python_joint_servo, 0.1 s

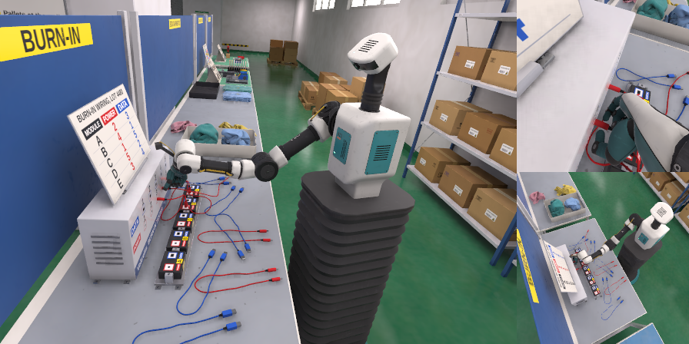R joints 48 1 54 -21 -88 113, 655 -310 950, 45 21 -86, -23 -91 -34, 10, tips 19 29 106, 18 63 107, 7 44 64, -10 43 57, -22 42 51. Torso joints 402. Base. Camera 673 855 1619, -30 -84 -44, -95 30 8
arm.servo_j([0.846, 0.019, 0.947, -0.375, -1.532, 1.964])
arm.gripper.move(0.010)
arm.move_thumb(0.019, 0.029, 0.106)
arm.move_index(0.018, 0.063, 0.107)
arm.move_middle(0.007, 0.044, 0.064)
arm.move_ring(-0.010, 0.043, 0.057)
arm.move_little(-0.022, 0.042, 0.051)
torso.move(0.402)
base.move(0.000, 0.000, 0.000)

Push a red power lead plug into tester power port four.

arm.servo_j([0.819, 0.025, 1.035, -0.370, -1.586, 1.940])
arm.gripper.move(0.013)
arm.move_thumb(0.018, 0.027, 0.106)
arm.move_index(0.017, 0.067, 0.108)
arm.move_middle(0.007, 0.043, 0.071)
arm.move_ring(-0.010, 0.041, 0.060)
arm.move_little(-0.022, 0.041, 0.055)
